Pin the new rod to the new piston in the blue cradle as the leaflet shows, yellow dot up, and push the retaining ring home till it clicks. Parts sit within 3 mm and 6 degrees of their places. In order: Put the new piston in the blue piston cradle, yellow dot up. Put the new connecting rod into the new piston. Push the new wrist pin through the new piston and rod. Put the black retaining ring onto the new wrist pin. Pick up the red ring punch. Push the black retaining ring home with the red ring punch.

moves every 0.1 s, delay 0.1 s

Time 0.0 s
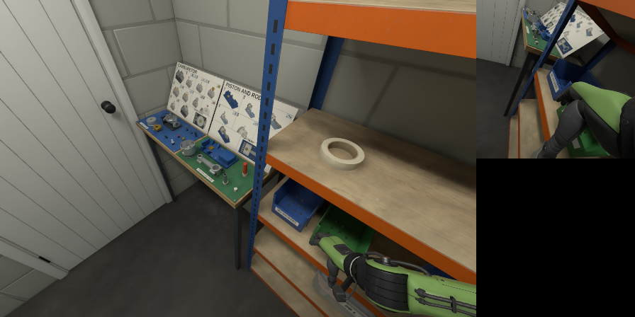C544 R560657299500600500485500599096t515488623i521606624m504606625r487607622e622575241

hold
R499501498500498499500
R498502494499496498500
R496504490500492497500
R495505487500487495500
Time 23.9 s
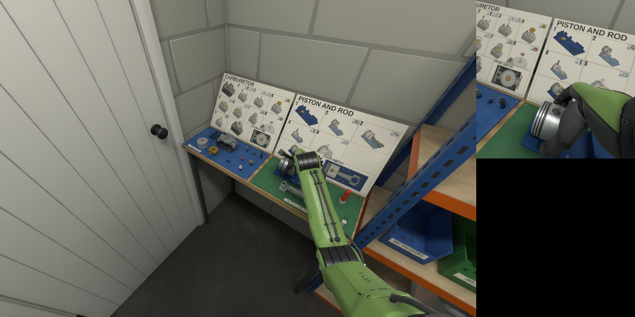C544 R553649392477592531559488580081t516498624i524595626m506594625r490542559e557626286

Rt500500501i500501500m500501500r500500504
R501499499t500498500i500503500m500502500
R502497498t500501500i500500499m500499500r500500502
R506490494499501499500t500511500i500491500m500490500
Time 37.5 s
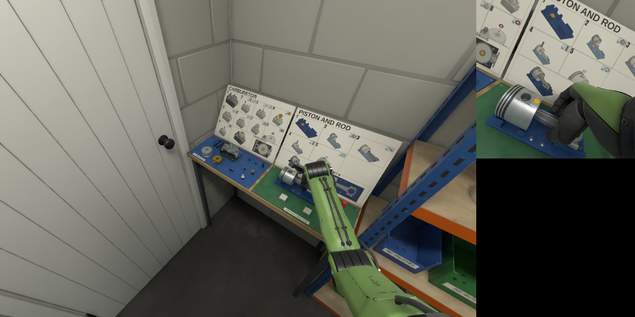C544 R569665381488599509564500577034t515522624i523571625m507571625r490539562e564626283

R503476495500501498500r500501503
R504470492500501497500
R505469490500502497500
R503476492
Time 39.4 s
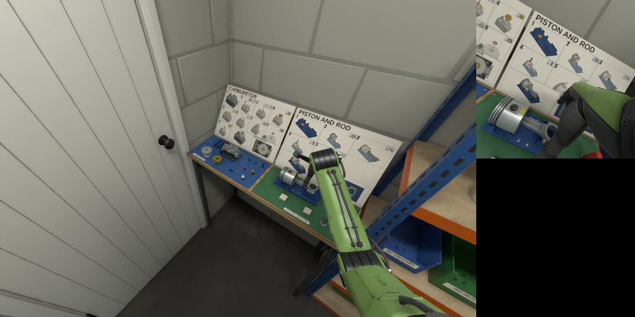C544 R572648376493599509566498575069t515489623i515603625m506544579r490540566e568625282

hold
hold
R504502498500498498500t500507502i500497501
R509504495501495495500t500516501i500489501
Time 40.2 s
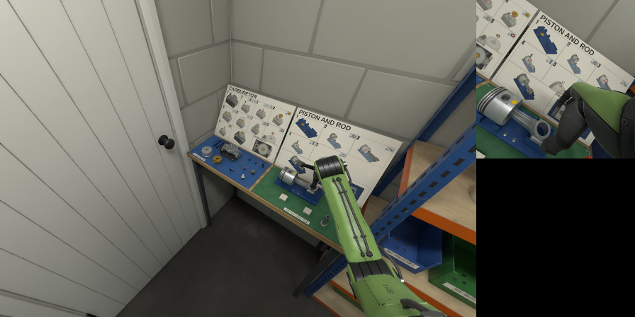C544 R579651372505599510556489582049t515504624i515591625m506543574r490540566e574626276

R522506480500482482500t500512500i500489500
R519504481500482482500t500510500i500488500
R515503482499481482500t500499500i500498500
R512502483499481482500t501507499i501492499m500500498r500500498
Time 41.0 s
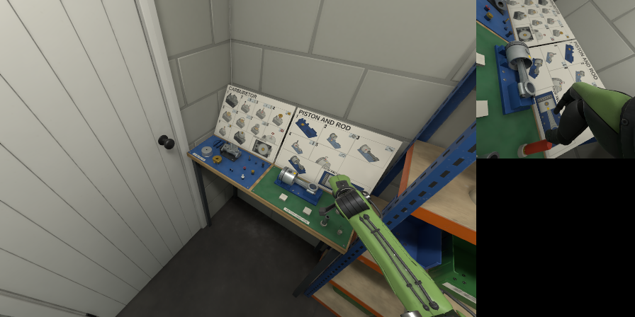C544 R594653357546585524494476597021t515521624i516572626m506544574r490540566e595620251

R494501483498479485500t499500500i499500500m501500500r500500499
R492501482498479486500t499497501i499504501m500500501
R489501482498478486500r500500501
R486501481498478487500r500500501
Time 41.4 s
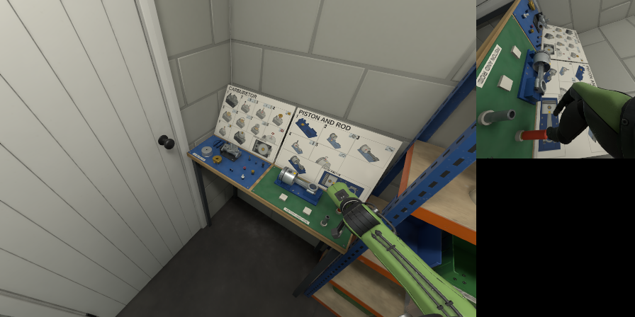C544 R593653351555574538460484590016t515524624i515569625m507543574r490540565e603613243

R483502480498478488500
R482502479498478488500
R482502480498479490500
R484501482499482492500
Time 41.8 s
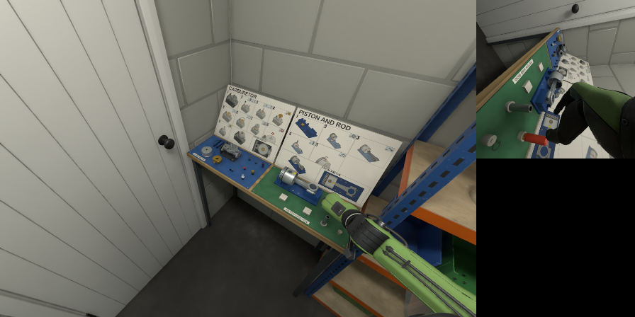C544 R586653343553565555430497572020t515522624i515571625m506544574r490540566e609604237

R488501487499487495500
R492501491499492497500
hold
R499500499500499500500
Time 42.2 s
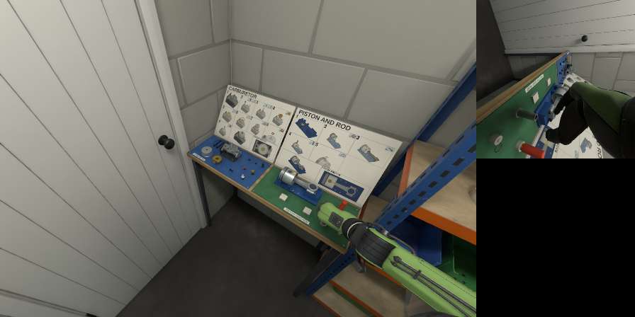C544 R580654338547561564417505556020t515522625i515571625m506544574r490540566e613598235

hold
hold
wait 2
R500503501t500502500i500499500
R501508502502500500500t501506499i501495499m500500499r500500499
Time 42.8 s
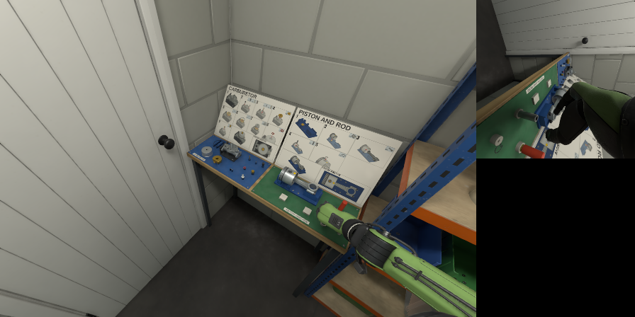C544 R580654338546561564417505555020t515522625i515571625m506544574r490540566e613598235

R502514502503499501500t500504500i500496500m500500501r500499500
R502519502503499501500t500503499i500497499m500500499r500500499
R501520501503500501500t500506499i500494499m500500498r500501498
R500518500503501500500t500501500i500499500m500501500r500501500
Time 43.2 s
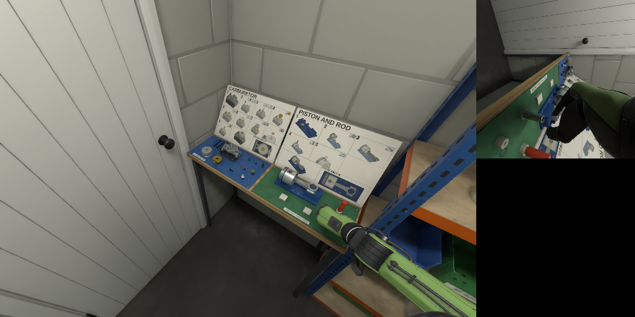C544 R580659339545559567416502555013t515527624i516567625m506543574r490540566e608605232

R500513500t500504500i500496500m500500499r500500499
R500508500501500500500t500501501i500499501m500500502r500499502
R500504500t500503501i500497501
Rt500503500i500497500
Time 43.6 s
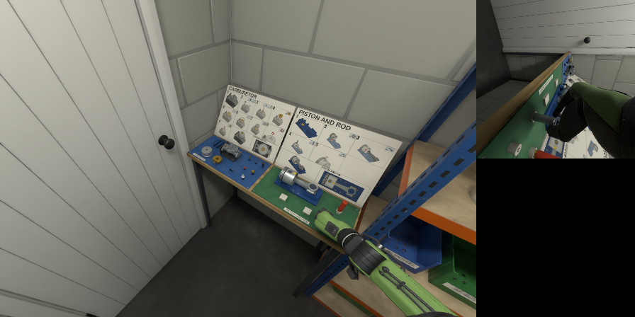C544 R581665339545557568417500555008t515531624i516563625m506544573r490540565e603611229

Rt500505500i500495500
Rt500505500i500494500
Rt500501499i500498499
Rt500506498i501494498m500500498r500501498
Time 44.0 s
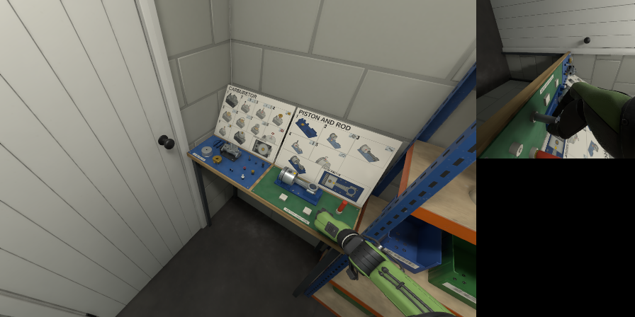C544 R580665339545557568417500555004t515533625i515561626m506544574r490540566e603612229

Rt501509497i502492497m500500497r500500497
Rm500500497r500500497
Rt501509497i501492497m500500497r500500497
Rm500500497r500500497
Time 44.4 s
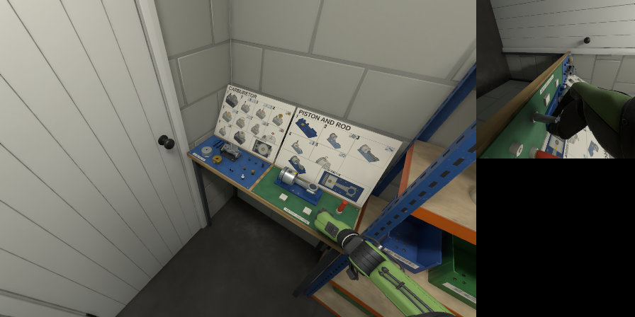C544 R580665339545557568417500555003t515534624i516560625m506544572r490540564e603612229

Rm500500497r500500497
Rm500500497r500500497
hold
Ri501492498m500500497r500501497
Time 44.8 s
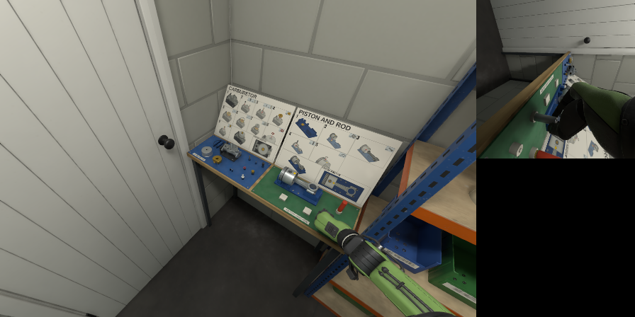C544 R580665339545557568417500555003t515534624i516559625m506544568r490540559e603612229

R499499500
R500497500m500500497
R500493501499500500500m500500497r500501499
R500488502499501500500
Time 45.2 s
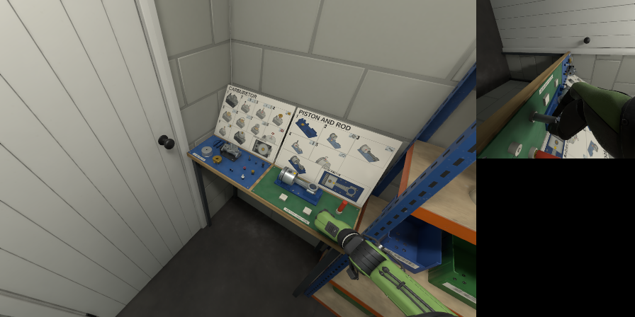C544 R581665339545557568417500555003t515534624i516560625m507544565r490541557e603611229

R500483506499502499500
R499480514501505498500t500508498m500501499r500501499
R497478523503508497500
R492478531504511497500
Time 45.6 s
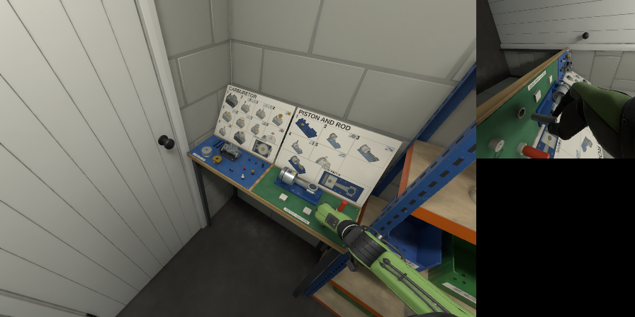C544 R581657343550556566420502560003t515534624i516560625m507545563r490543556e605609232

R486477538504513498500
R479478541502512500500
R473479541501509501500
R473482540499505501500
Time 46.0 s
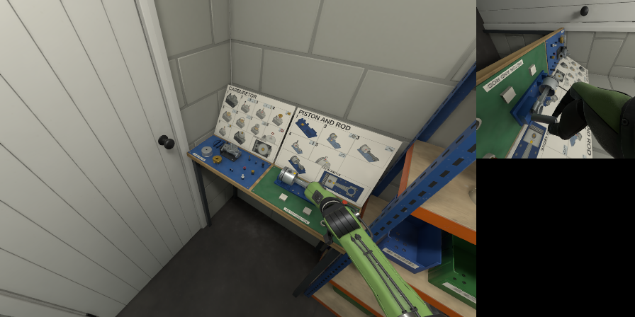C544 R574648359562553558431500573003t515534624i516560625m507545562r490543556e589626243

R475486539499503501500
R478492539499501502500
R479497539499499502500
R479499536499498501500
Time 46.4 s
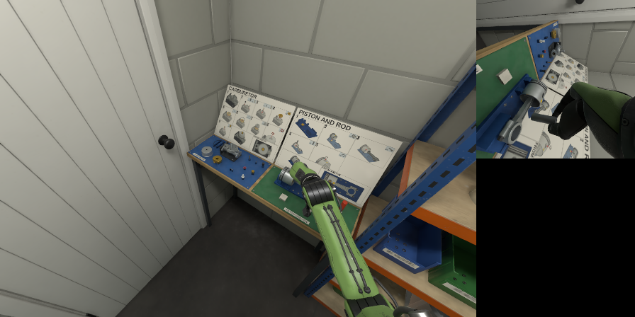C544 R564643376562556555434500575003t515534624i516560625m507545562r490543556e568634262

R479499532499498501500
R482499526500498501500
R486500519500498501500
R491501511
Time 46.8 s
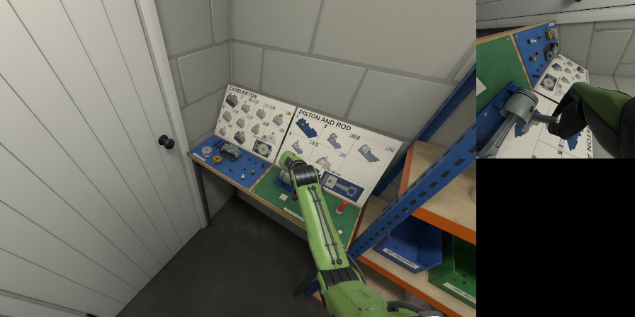C544 R556643389560557556432500573003t515534624i516560625m507545562r490543556e557632275

R495501505500499500500
hold
R499501500
hold
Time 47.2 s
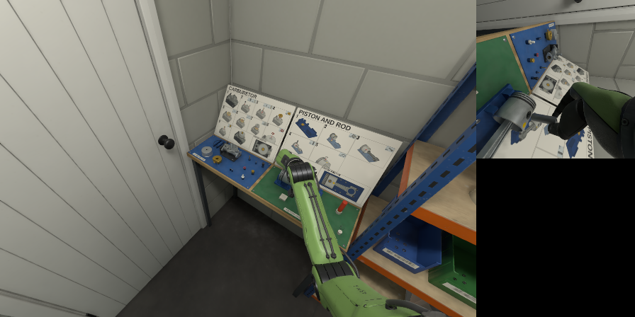C544 R554643391559557557431500572003t515534624i516560625m507545562r490543556e554632278

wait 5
R500500499
hold
hold
hold
R500501500
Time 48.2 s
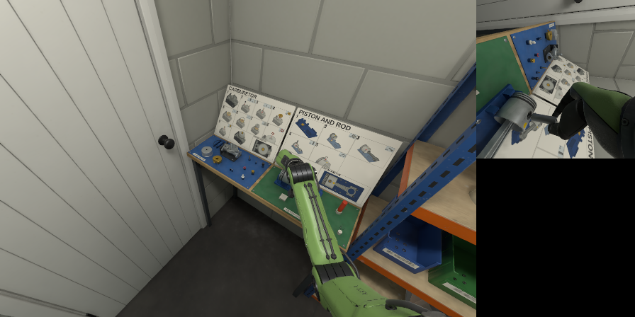C544 R554644391559557557431500572003t515534624i516560625m507545562r490543556e554632278

R500502500500501501500
R500504500
R500505500499501501500
R500505500
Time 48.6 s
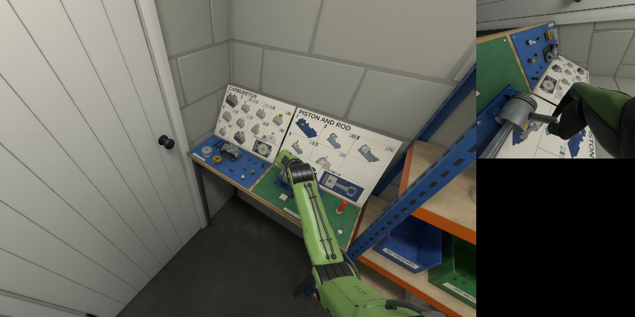C544 R555644391559558556431499573003t515534624i516560625m507545562r490543556e554632278

R499505501500500500500
R499505500
R500505500
R500505500500500500500
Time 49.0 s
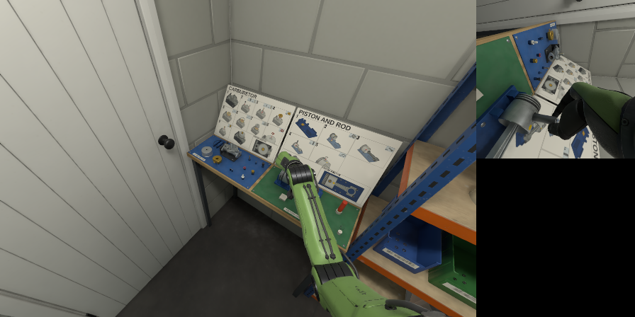C544 R554647391559559556431500573003t515534624i516560625m507545562r490543556e554632278

R500506500
R500506499
R500505499
R500505500
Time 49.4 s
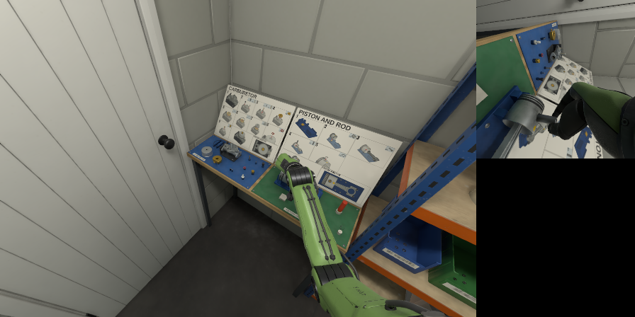C544 R555649391558559556431500572003t515534624i516560625m507545562r490543556e554632277

R500505500
R499505500
R499505500500499500500
R500506500
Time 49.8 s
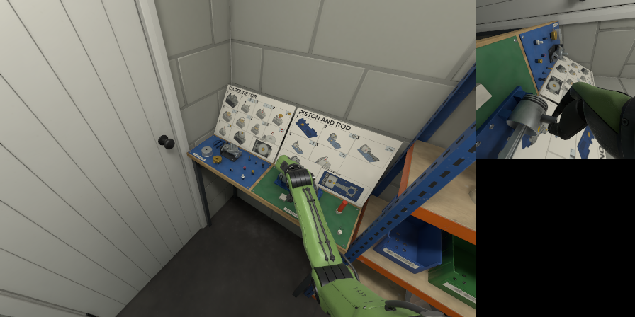C544 R555652391558559556431500572003t515534624i516560625m507545562r490543556e553632277

R500506500
R500505500
R500504500
R500503499
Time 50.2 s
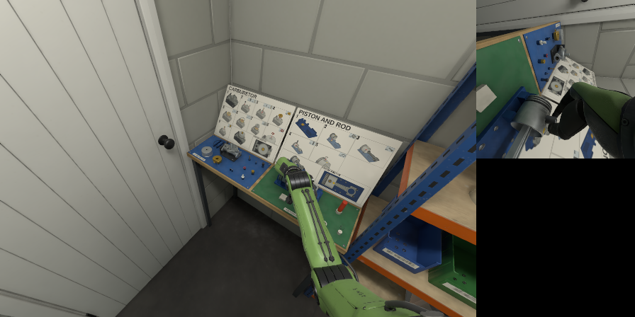C544 R555654391558559556431500572003t515534624i516560625m507545562r490543556e553633276

Rt502508498
R500500500
hold
hold
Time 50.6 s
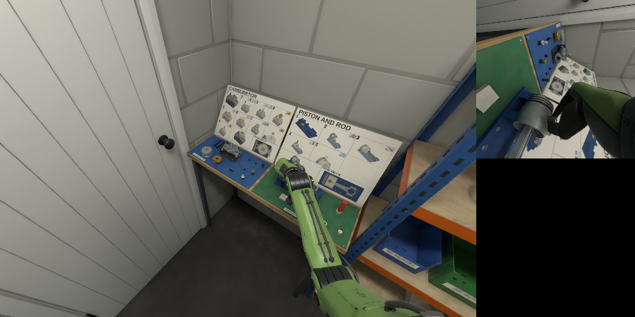C544 R555655391558559556431500572003t516534624i516560625m507545562r490543556e553633276

Rt500504499i500496499
Rt499500500i500501500
Rt500498500i500501500
Rt500497500i500503500
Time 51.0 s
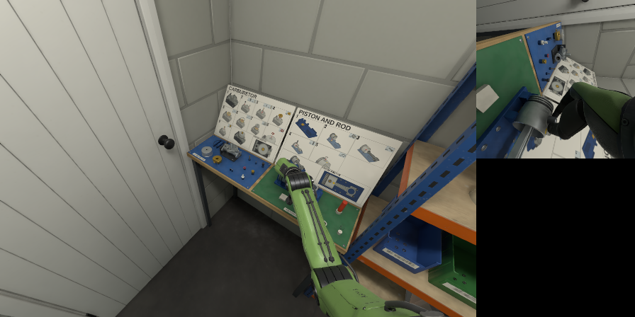C544 R555655391558559556431500572004t516533624i515560626m507545562r490543556e553633276

Rt500496500i499503500
Ri499504500m500500502r500499502
Rr500499505
Rm500499507r500499505
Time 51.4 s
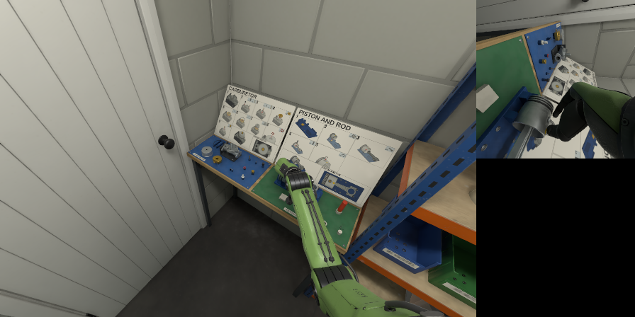C544 R555655391558559556431500572010t515529624i515564626m507545563r490543556e553633276

R500499500t500496500i500504500m500497506r500499506
R500497500m500499507r500499505
R500492499m499500505r500499504
R500487499
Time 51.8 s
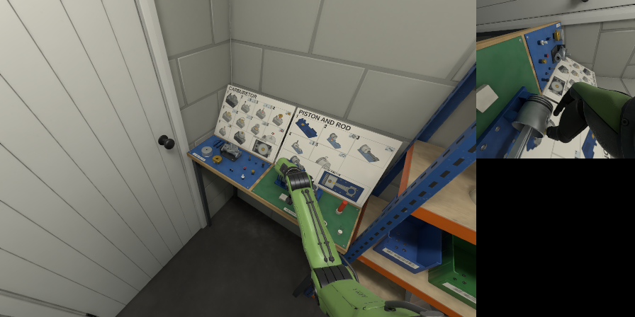C544 R555655391558559556431500572014t515526624i515568626m507543570r490541563e553633276

R500483498500500500500t500493500i500507500m500500502r500500501
R500480496t500492500i500508500r500500501
R500482495500500500500
R500487495500500500500
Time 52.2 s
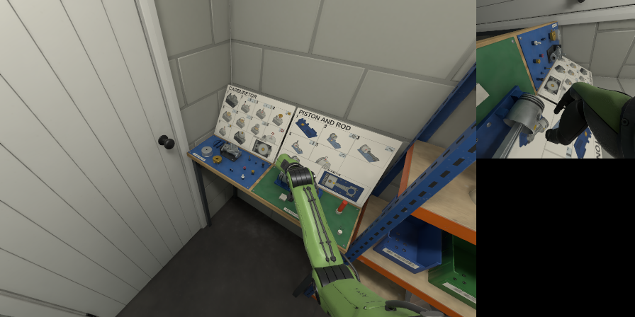C544 R555648390559558556431500572023t515520624i515574626m506543574r490540565e554632276

R500492496
R500497498500500500500
hold
hold
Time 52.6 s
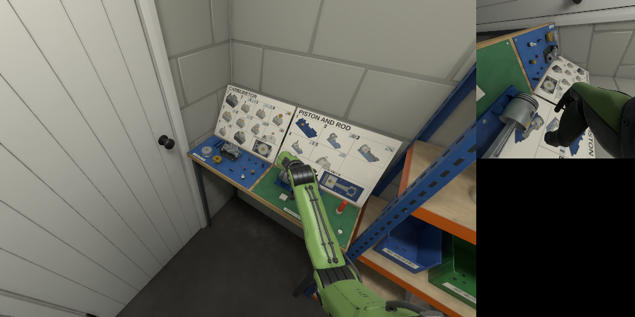C544 R555644389559558556431500573028t515517624i515577626m507543574r490540566e555633276

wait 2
R504501498500501501500t500506500i500494500
R509503494500503503500
R516505489499506505500i500494500
R523507484499509507500t500504500i500493500
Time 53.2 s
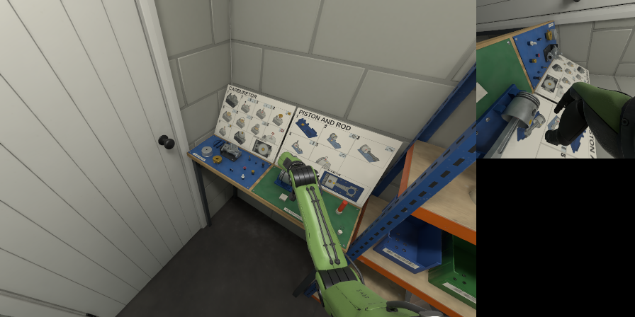C544 R556645387559559555433499574021t515521624i515573626m507543574r490540566e556633275

R529508478499512510500t500504500i500493500
R533508474499514511500t500504500i500493500
R534507472499515512500t500504500i501493500
R534505471500516512500t500504500i501493500
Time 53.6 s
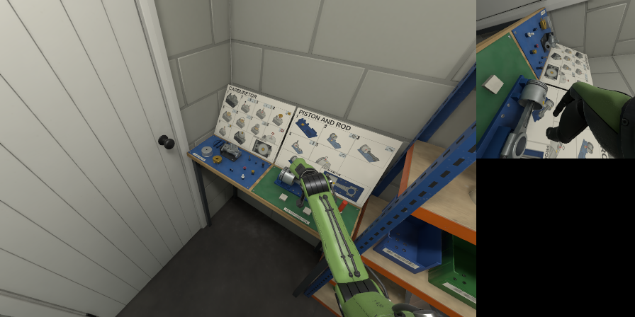C544 R568648378558568544447491584013t515526624i515565626m507543574r490540566e567632268

R533502470501517513500t500505500i501493500
R532500469502517514500t500505500
R530497469503518514500t500505500
R527494468504518515500t500505500
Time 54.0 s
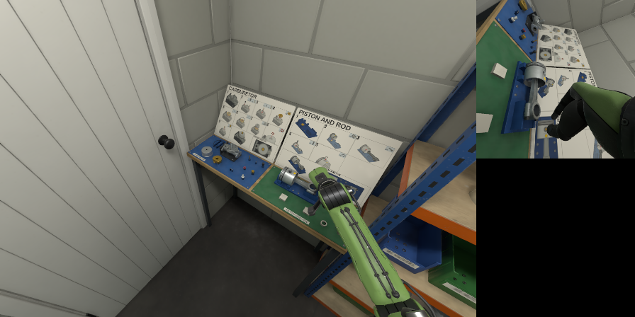C544 R582650364553579531471482594004t515531624i516557626m507543574r490540566e583627257

R522492469505518515500t500501499i500499499
R518490470505518516500t500504499i500495498m500500499r500500499
R513491473506516515500t500502500i500501500m500501501r500499500
R509493476505514514500r500500501
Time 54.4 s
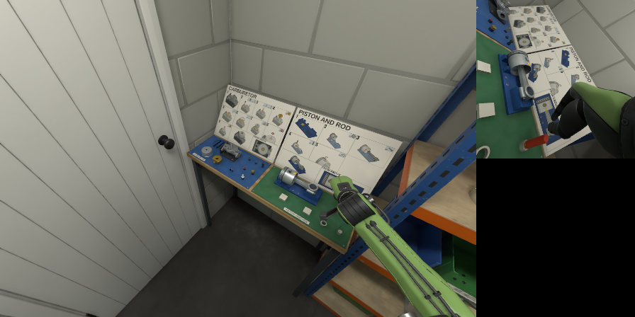C544 R591647351541588524502472596000t515535624i516554625m507543574r490540566e601614247

R508500479503510512500r500500501
R508507483502507509500
R509512486500503507500
R510515489499501504500
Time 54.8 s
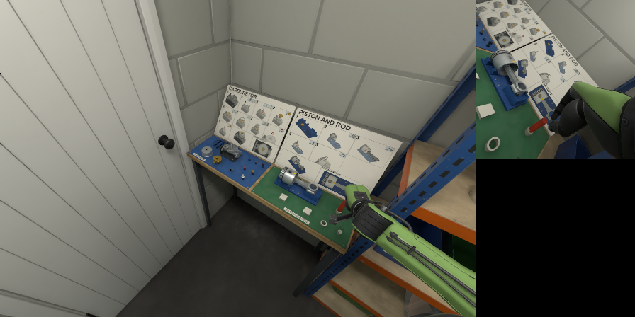C544 R595647342529593524522469592000t515537624i516557626m507544575r490540566e612599243

R508513492498500502500
R506508494
R503503497499499501500
hold
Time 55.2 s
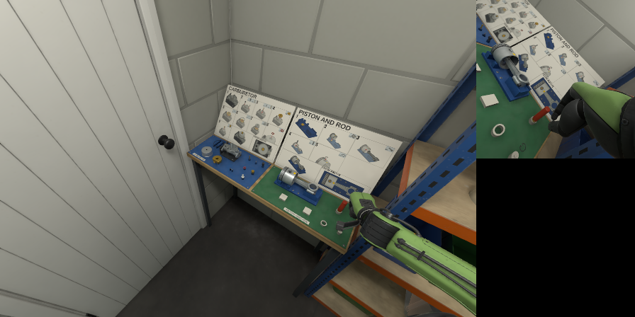C544 R598652338525594522524472593000t515537624i516557626m507544575r490540566e616593242

R499501500500500500500
R499500500
hold
hold
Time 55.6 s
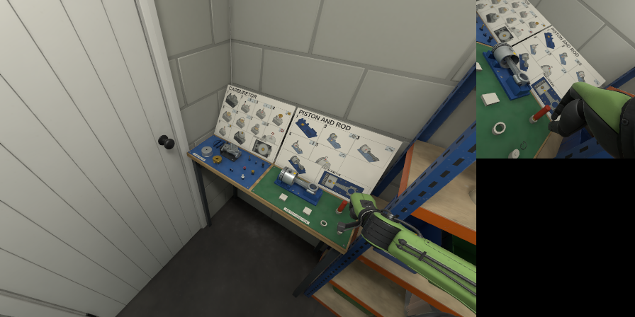C544 R598652338525594522524472593000t515537624i516557626m507544575r490540566e616592242

hold
R500509500499500500500
R500518501498501500500
R500522501498501500500
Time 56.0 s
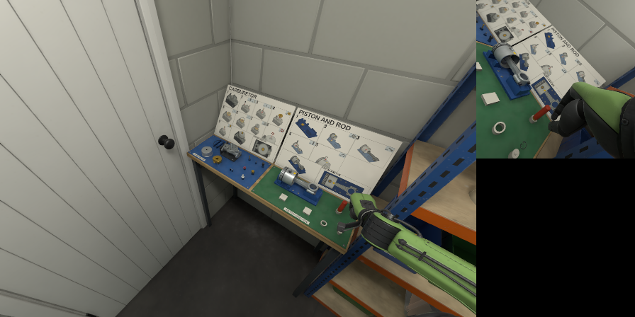C544 R599654338525594522524472593000t515537624i516557626m507544575r490540566e615594241

R499522501498500501500
R499522501498500501500
R500522501498500501500
R501521501498500501500
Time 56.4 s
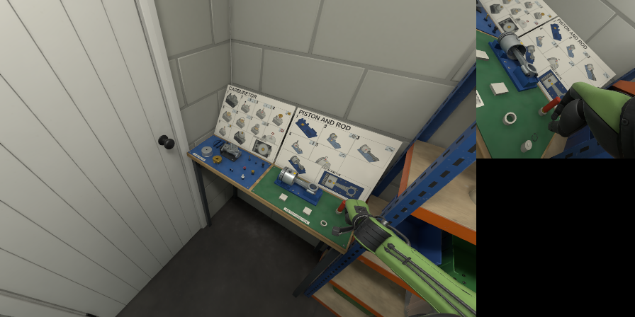C544 R598664338524595518525476594000t515537624i516557626m507544575r490540566e607607238

R500521500498500501500
R500517500
R500513500499500501500
R500509500
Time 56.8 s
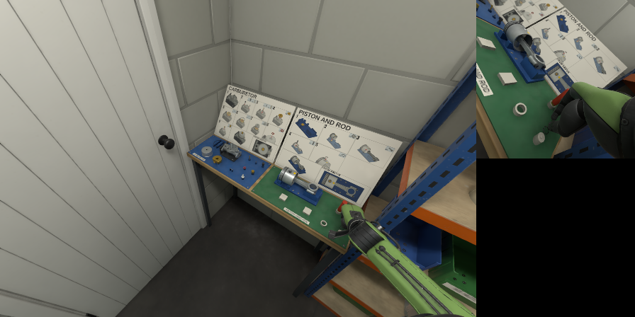C544 R598673338523596516525479595000t515537624i516557626m507544575r490540566e602614237

R499506501
R499505505
R498505509499501500500
R497504512
